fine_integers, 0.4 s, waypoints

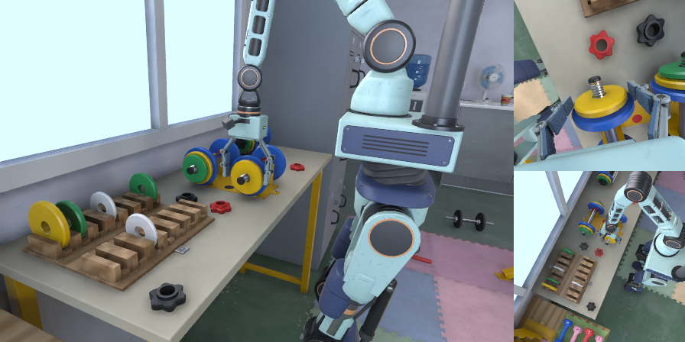R 360 11 65, 0 0 -100, 100 -4 0, 118. Base. Camera 25 828 377, 33 -89 -31, -93 -36 5
36005,1092,6478,-22655,-21711,-24,11779,0,0,0

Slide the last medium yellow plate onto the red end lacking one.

36064,1670,10277,-22658,-21702,-17,11778,-10,0,0
